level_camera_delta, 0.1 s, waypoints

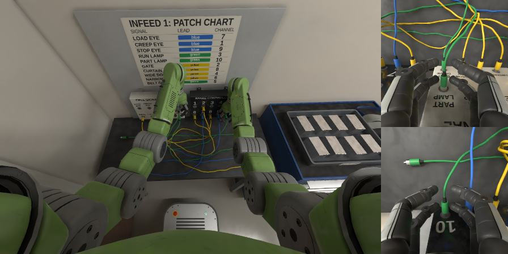R 219 711 512, 0 100 0, -100 0 -2, 20, tips 18 -18 147, 18 18 147, -18 17 147, -18 -18 147. L -66 632 499, -1 100 0, -100 -1 -5, 19, tips 19 18 146, 18 -17 146, -18 -17 146, -18 17 146. Base. Head 0 57. Camera 797, 0 84 54, 100 0 0

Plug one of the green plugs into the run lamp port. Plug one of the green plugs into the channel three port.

R500490494500499500499t500499500i500500500m500501500r500500500 L500488493500500500501t500500500i500498500m500499500r500501500 B500500500 E499499
